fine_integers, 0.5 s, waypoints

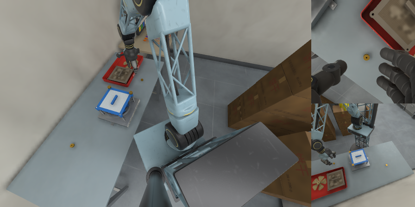R 692 42 202, 2 1 -100, 100 -5 2, 58, tips 0 -42 176, 30 39 178, 0 40 178, -30 39 178. Camera 0 175 805, 44 -21 -87, -43 -90 0
69238,4152,20232,22796,21586,336,5846,0,-4212,17626,3034,3854,17836,0,3963,17794,-3034,3880,17831

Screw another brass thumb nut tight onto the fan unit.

71103,-908,8782,21997,22437,182,5773,0,-4192,17611,3034,3807,17829,0,3965,17794,-3034,3892,17824
